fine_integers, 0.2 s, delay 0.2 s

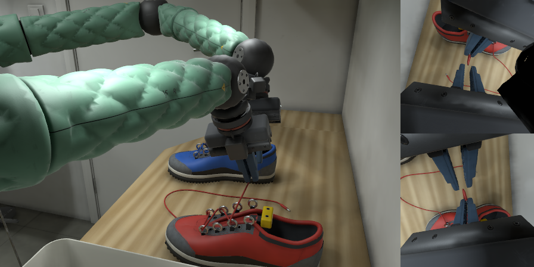R 864 -4 131, 26 24 -93, 96 -10 24, 4. L 867 44 144, 5 -48 -87, -99 9 -11, 14. Base. Camera 863 -609 467, -15 91 -38, 99 15 -1
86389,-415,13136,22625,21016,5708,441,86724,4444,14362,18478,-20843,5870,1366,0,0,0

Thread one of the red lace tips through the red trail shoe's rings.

86392,-375,13153,22635,21021,5728,44,86759,3164,12932,18691,-20557,6031,1365,-2,4,2
